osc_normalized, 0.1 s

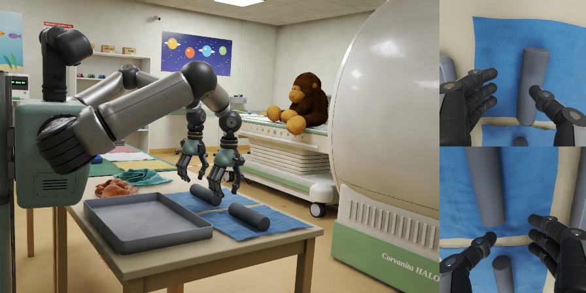R 584 -40 897, -1 0 -100, -99 -13 1, 45, tips 0 -32 145, 23 30 147, 0 30 147, -23 30 146. L 552 193 894, -2 0 -100, 99 12 -2, 45, tips 0 33 145, 23 -30 147, 0 -30 147, -23 -30 146. Base. Camera 14 -1174 1233, 42 89 -15, 91 -42 5

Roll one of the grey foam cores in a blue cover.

[-0.055, 0.085, -0.002, 0.000, 0.000, 0.000, 0.35, 0.000, 0.000, 0.000, 0.000, -0.010, 0.000, 0.000, -0.017, 0.000, 0.000, -0.010, 0.000, -0.044, 0.027, 0.002, 0.000, 0.000, 0.000, 0.35, 0.000, 0.008, 0.006, 0.000, 0.000, 0.000, 0.000, 0.000, 0.000, 0.000, 0.010, 0.000, 0.000, 0.000, 0.000]
